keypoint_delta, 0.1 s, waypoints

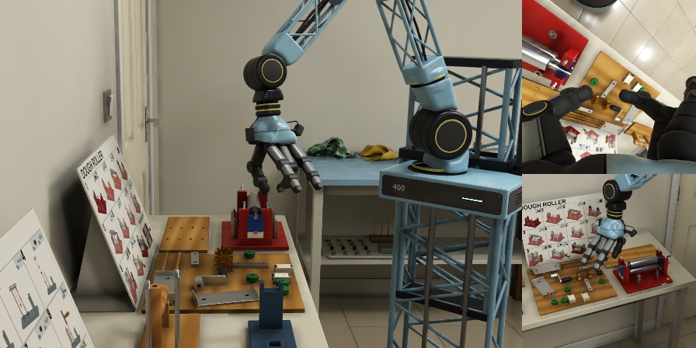R 38 369 1524, 10 98 -15, 57 -18 -80, 43, tips 0 -39 164, 30 124 157, 0 27 160, -30 124 157. Base. Camera 1404, 0 21 98, 100 -2 0

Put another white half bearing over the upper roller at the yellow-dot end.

R512503473508499491482501497t500509494i500500500m500498500r500500500 B499500500
